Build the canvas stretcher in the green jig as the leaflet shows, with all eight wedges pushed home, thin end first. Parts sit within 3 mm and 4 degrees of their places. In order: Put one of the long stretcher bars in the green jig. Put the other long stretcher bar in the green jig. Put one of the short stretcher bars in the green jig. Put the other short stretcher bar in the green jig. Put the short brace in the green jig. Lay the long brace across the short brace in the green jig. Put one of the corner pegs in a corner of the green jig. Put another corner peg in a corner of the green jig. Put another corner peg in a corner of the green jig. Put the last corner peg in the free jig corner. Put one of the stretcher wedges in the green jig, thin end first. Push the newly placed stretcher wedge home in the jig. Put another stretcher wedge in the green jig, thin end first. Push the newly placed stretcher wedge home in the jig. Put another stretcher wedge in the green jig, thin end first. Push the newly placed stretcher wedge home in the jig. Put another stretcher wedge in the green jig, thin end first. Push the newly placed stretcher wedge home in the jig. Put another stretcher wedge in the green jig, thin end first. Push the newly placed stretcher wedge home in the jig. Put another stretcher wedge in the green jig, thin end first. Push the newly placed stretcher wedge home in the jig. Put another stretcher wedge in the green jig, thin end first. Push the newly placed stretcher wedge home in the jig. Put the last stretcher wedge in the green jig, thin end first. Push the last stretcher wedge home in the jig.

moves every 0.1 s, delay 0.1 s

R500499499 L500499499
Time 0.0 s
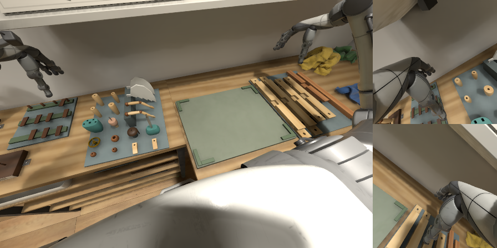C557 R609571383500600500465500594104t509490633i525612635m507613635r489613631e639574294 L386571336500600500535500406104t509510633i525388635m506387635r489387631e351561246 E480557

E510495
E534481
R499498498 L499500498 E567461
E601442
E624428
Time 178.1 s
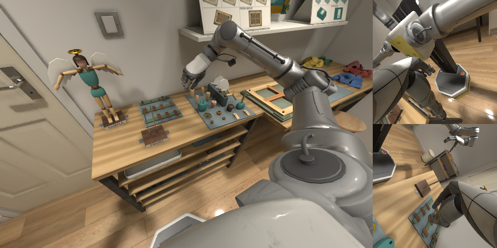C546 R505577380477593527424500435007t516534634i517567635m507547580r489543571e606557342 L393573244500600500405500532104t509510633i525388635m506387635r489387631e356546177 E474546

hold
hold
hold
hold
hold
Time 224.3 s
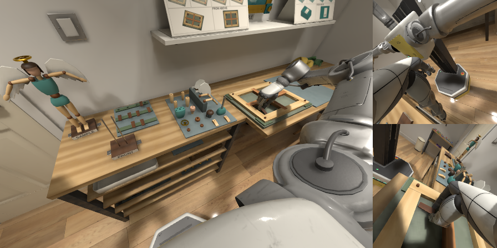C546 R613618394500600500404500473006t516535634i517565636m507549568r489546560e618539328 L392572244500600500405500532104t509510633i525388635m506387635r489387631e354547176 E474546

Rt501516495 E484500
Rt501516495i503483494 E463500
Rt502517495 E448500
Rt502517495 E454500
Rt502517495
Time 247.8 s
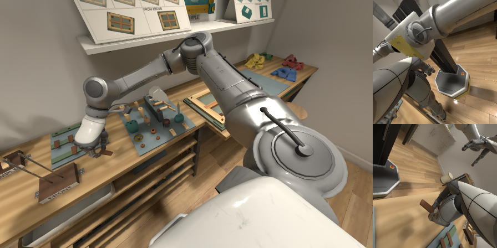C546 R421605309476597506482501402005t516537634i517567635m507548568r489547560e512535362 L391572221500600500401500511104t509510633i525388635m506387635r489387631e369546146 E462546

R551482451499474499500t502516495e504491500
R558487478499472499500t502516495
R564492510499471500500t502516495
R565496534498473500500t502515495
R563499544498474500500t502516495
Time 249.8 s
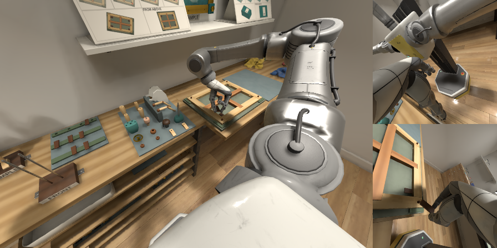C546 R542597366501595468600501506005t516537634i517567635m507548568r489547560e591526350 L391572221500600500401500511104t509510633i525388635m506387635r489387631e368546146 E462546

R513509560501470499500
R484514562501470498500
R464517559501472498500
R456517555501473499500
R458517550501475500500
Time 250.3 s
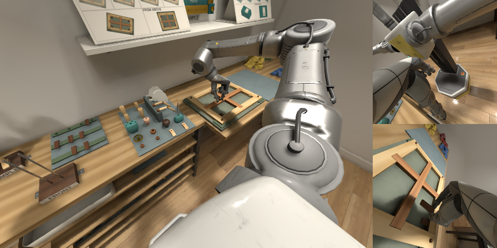C546 R545603396517594471585501553005t516537634i517567635m507548568r489547560e584528354 L391572221500600500401500512104t509510633i525388635m506387635r489387631e368546146 E462546

R467521539501481500500
R477526527502487500500
R488526515502492500500
R496522505
R500512500e495503502
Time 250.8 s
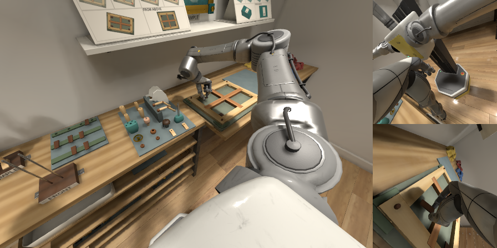C546 R530614414526594477566500575005t516537634i517567635m507548568r489547560e568535362 L391572221500600500401500512104t509510633i525388635m506387635r489387631e368546146 E462546

hold
hold
hold
R501500500
hold
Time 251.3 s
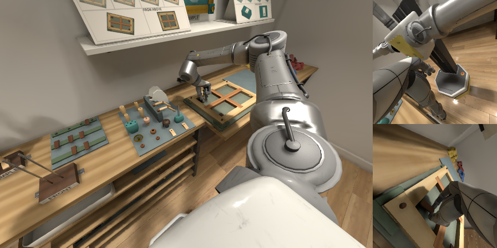C546 R530617415526594478565499576005t516537634i517567635m507548568r489547560e568535362 L391572221500600500401500512104t509510633i525388635m506387635r489387631e368546146 E462546

R500500499
R500500499
hold
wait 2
R499500499501501499500
R499500499501501498500
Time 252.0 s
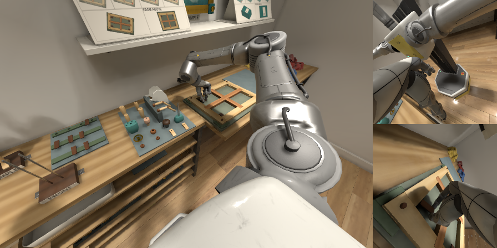C546 R530618415526594478565499576005t516537634i517567635m507548568r489547560e567535362 L391572221500600500401500512104t509510633i525388635m506387635r489387631e368546146 E462546

R498500499502502497500
R498499499502502497500
R498499499
R498500500
R498500501
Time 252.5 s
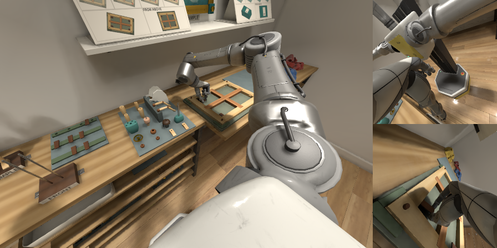C546 R529618415529593480567495574005t516537634i517567635m507548568r489547560e565536363 L391572221500600500401500512104t509510633i525388635m506387635r489387631e368546146 E462546

R498500502
R498500503
R497500502
R498500501
R499499500
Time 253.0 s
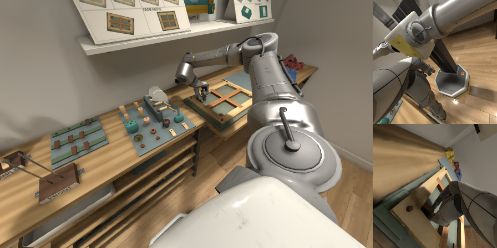C546 R527619416529593480567495574005t516537634i518567635m507548568r489547560e563537364 L391572221500600500401500512104t509510633i525388635m506387635r489387631e368546146 E462546

hold
hold
hold
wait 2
R500498499
hold
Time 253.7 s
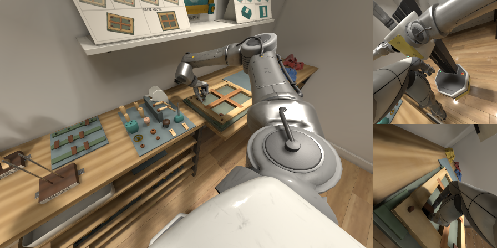C546 R527619416529593480567495574005t516537634i517567635m507548568r489547560e562537364 L391572221500600500401500512104t509510633i525388635m506387635r489387631e368546146 E462546

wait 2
Rt502508498i501492498
Rt500499500i500499500
Ri500501500
hold
Rt500500499i500501500
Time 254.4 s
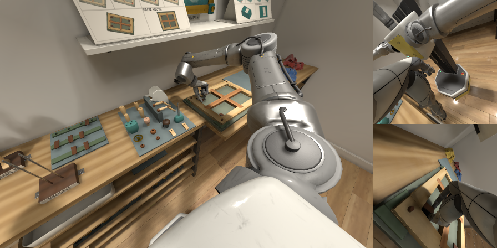C546 R527618416529593480567495574007t516535634i517568636m507548568r489547560e562537364 L391572221500600500401500512104t509510633i525388635m506387635r489387631e368546146 E462546

Rt500499500
Rt499497500i500503500
hold
Rt500497500i500501500m500499503r500499503
Rm500499505r500498505
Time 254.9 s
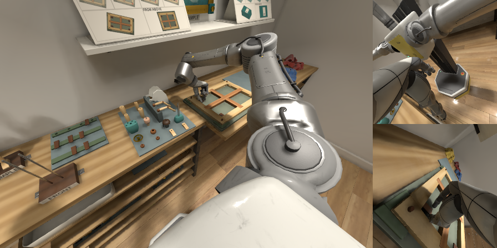C546 R527618416529593480567495574011t516533634i517571636m507548568r489547560e562537364 L391572221500600500401500512104t509510633i525388635m506387635r489387631e368546146 E462546

R502499498t500498500
R505499496t500498500
R507500494
R507500493m500500502r500500501
R507499495503500503500i499499500r500499502
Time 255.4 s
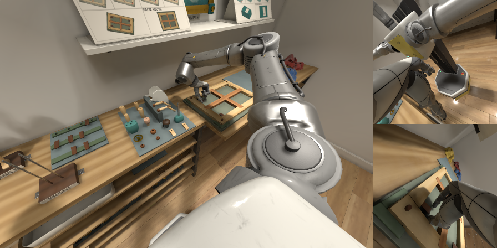C546 R528618415529593480567495574013t515531634i517571636m507547573r489545565e564536363 L391572221500600500401500512104t509510633i525388635m506387635r489387631e368546146 E462546

R508499499508501508500m500500502r500499503
R508498501512501511500i499500500m499500502r500499503
R508498502513501512500m499500502r500499503
R507499502513501513500m500500502
R507500502513501513500m500500502r500500502
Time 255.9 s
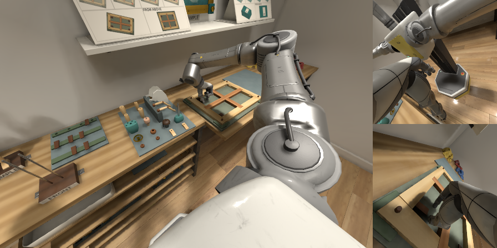C546 R531618415516598494568493573013t515530634i516571636m507547576r489543569e574534360 L391572221500600500401500511104t509510633i525388635m506387635r489387631e368547146 E462546

R507499502513501513500m500500502
R508499502513501513500m500500502
R506499501510501510500m500500502
R503500500505501505500m500500502
R501499500502500502500
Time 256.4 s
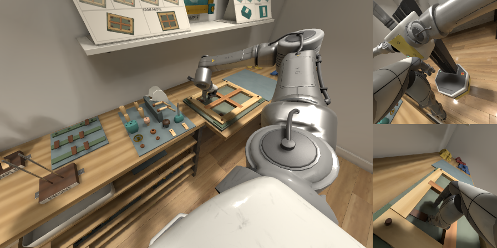C546 R534619417494599516571493570013t515530634i516571636m507547579r489543571e587533354 L391572221500600500401500512104t509510633i525388635m506387635r489387631e368547146 E462546

R500499499
hold
hold
hold
R499499501
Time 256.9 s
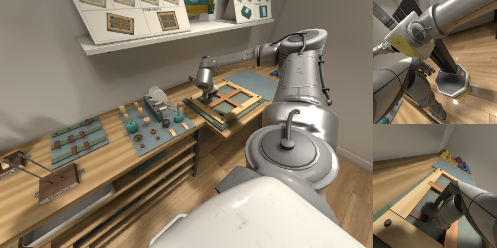C546 R534619417493598517571493570013t515530634i516571636m507547580r489543571e587533353 L391572221500600500401500512104t509510633i525388635m506387635r489387631e368547146 E462546

R498499502501500499500
R496499501
R496499500
R495499500
R495498501
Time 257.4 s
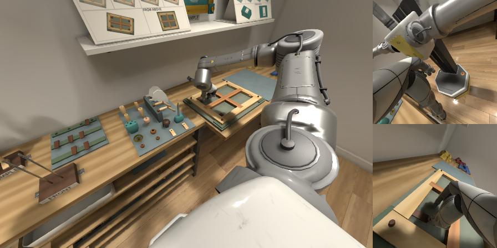C546 R532619418494598518571492570013t515530634i516571636m507547580r489543571e586533354 L391572221500600500401500512104t509510633i525388635m506387635r489387631e368546146 E462546

R495498501
R494498501
R496499501
R498499501
Rt500500501
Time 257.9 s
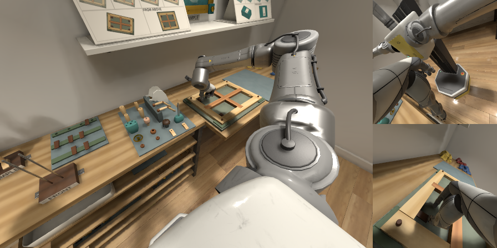C546 R530618419494598518571492570013t515530634i516571636m507547580r489543571e584533355 L391572221500600500401500512104t509510633i525388635m506387635r489387631e368547146 E462546

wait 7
Rt500501499
R501499499t501505500i500496500
R503498497t501506500i500494500
R504493495i501494500
R504483496t500503499i500497499
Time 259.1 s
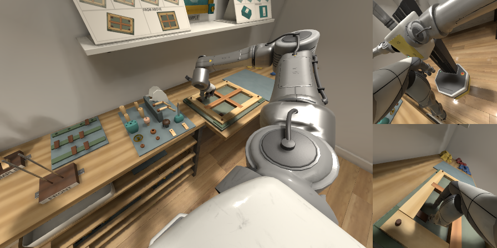C546 R530618419494598518571492570006t516534635i516567636m507547580r489543571e584533355 L391572221500600500401500512104t509510633i525388635m506387635r489387631e368546146 E462546

R507475491500503500500t501508498i501492498m500500499r500500499
R516473479500509500500t500501500i500498500m500501500r501500500
R526475465499514500500t500501500i500499500
R535479455499518500500t500507498i501494498m500500498r500500499
R540483450499520500500t500499500i500501500m500500501r499500500
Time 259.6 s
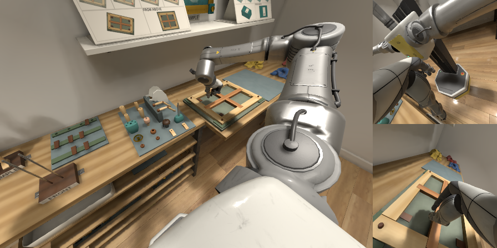C546 R538606408496598519580492559000t517539634i517562635m507548580r490543571e591528350 L391572221500600500401500512104t509510633i525388635m506387635r489387631e368546146 E462546

R541484448499522500500
R535485446498523500500m500500501r500500501
R522486443498525500500t500499501
R501490443498525500500
R474495449498524500500e472502524
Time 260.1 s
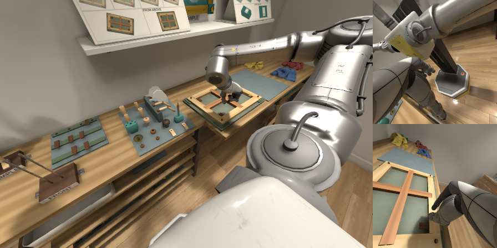C546 R554598381502598519597494522001t516538634i517563635m507547580r489543571e604524339 L391572221500600500401500512104t509510633i525388635m506387635r489387631e368547146 E462546

R455498454498523500500
R447499457498523500500
R446500457498523500500e440504537
R446500457498522500500e434493531
R446499457499522501500e433482522
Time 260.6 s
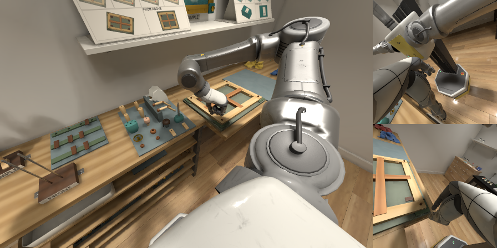C546 R531597357508598516598494482000t516538634i517563635m507547580r489543571e583526354 L391572221500600500401500512104t509510633i525388635m506387635r489387631e368546146 E462546

R446500457499522501500e433479515
R447499458499522501500e439488511
R447499458499522501500e443498509
R447500457499522502500e447504506
R447500457499522502500e450506504
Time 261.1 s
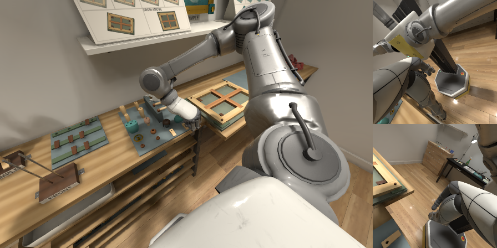C546 R504597335514598512584495446000t516538634i517563635m507547580r489543571e550520362 L391573221500600500401500512104t509510633i525388635m506387635r489387631e368546146 E462546

R447500457499522502500e452506501
R447500458499522502500e454511500
R447500458499522502500
R448500458499522502500
R448500458499522502500
